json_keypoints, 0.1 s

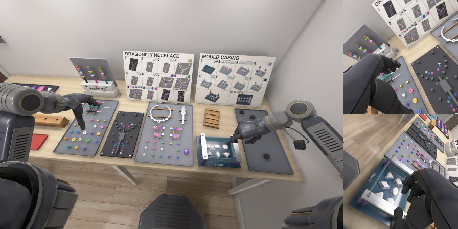R 394 -274 117, -1 2 -100, -4 100 2, 17, tips 17 25 106, 17 69 108, 6 44 74, -10 40 66, -21 40 59. L 404 368 230, 0 0 -100, -100 0 0, 96, tips 15 12 123, 21 -106 124, 4 -106 125, -13 -107 122, -28 -104 102. Base. Camera 107 7 664, 60 5 -80, 9 -100 0
{"right": {"points": [395.5, -276.0, 236.8, 394.7, -291.9, 116.5, 393.1, -255.2, 117.3], "thumb": [16.9, 24.7, 106.4], "index": [17.2, 69.1, 108.1], "middle": [6.5, 43.7, 74.3], "ring": [-10.2, 40.1, 65.8], "little": [-21.2, 39.6, 59.0]}, "left": {"points": [403.9, 368.2, 350.0, 345.6, 368.1, 230.1, 461.6, 368.1, 229.8], "thumb": [15.1, 12.0, 123.1], "index": [21.1, -105.7, 124.2], "middle": [4.0, -106.2, 125.3], "ring": [-12.5, -106.9, 121.5], "little": [-28.1, -104.4, 102.2]}, "base": [0.0, 0.0, 0.000]}

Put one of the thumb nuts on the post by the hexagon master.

{"right": {"points": [395.7, -276.1, 236.3, 395.3, -303.5, 115.7, 392.8, -243.7, 117.0], "thumb": [18.0, 7.0, 121.7], "index": [17.6, 90.9, 124.0], "middle": [5.0, 60.2, 107.6], "ring": [-10.2, 39.9, 65.6], "little": [-20.8, 39.6, 59.1]}, "left": {"points": [404.1, 368.3, 349.9, 345.7, 368.2, 230.0, 461.7, 368.2, 229.7]}}
